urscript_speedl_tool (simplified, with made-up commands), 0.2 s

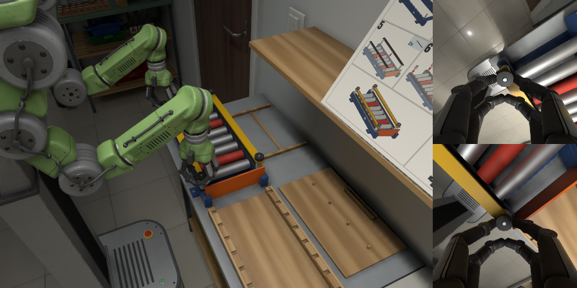R -80 688 595, -2 100 -7, 95 0 -30, 22, tips 18 -20 146, 18 19 146, -18 6 141, -18 -7 142. L -231 688 964, -2 100 -7, 98 0 -20, 24, tips 19 20 146, 18 -20 146, -18 -6 142, -18 7 142. Base. Camera 799, -3 68 73, 100 5 0

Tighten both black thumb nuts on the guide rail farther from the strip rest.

right: speedl(in_tool([0.000, 0.000, 0.000, 0.00, 0.00, 0.00]), a=5)
right: rq_move(207)
right: set_thumb([-0.001, -0.044, 0.013])
right: set_index([0.002, 0.056, 0.017])
right: set_middle([0.000, 0.018, 0.005])
right: set_ring([0.000, -0.018, 0.005])
left: speedl(in_tool([-0.005, -0.003, -0.004, 0.00, 0.00, 0.00]), a=5)
left: rq_move(204)
left: set_thumb([0.000, 0.045, 0.013])
left: set_index([-0.003, -0.056, 0.015])
left: set_middle([0.000, -0.019, 0.006])
left: set_ring([0.000, 0.018, 0.005])
set_base([0.000, 0.000, 0.00])
